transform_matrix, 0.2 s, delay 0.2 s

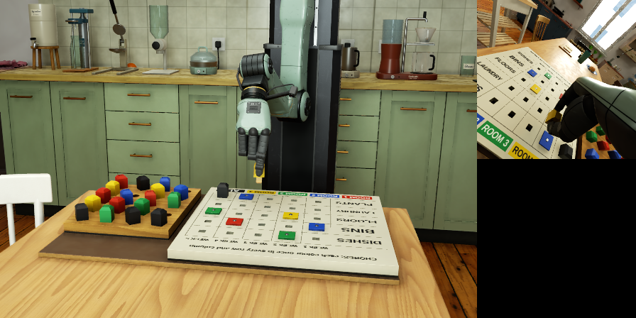R 526 -12 120, 4 0 -100, 99 15 4, 9, tips 19 36 148, 21 75 150, 8 54 76, -14 51 67. Camera 1775 248 463, -94 -23 -25, -24 97 1
matrix: -0.151 0.988 0.035 0.526 0.988 0.151 0.004 -0.012 -0.002 0.035 -0.999 0.120; gripper: 0.009; thumb: 0.019 0.036 0.148; index: 0.021 0.075 0.150; middle: 0.008 0.054 0.076; ring: -0.014 0.051 0.067

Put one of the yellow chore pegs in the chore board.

matrix: -0.077 0.996 0.036 0.505 0.997 0.077 0.003 0.012 0.000 0.036 -0.999 0.083; gripper: 0.000; thumb: 0.021 0.050 0.144; index: 0.023 0.061 0.146; ring: -0.013 0.051 0.067
